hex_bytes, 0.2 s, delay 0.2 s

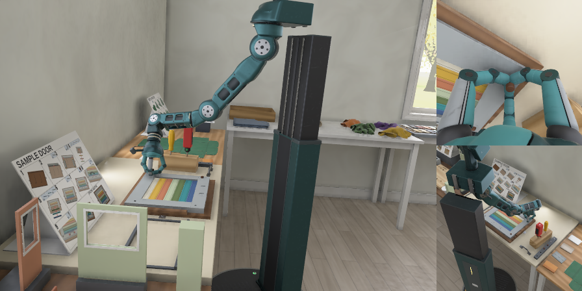R -262 553 1603, -1 100 0, 4 0 100, 1, tips 0 -8 134, 8 5 134, -9 5 133. Base. Camera 1379, 2 24 97, 100 -7 0

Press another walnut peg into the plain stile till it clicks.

802801806800800800F80800800800800800800800800800800800800
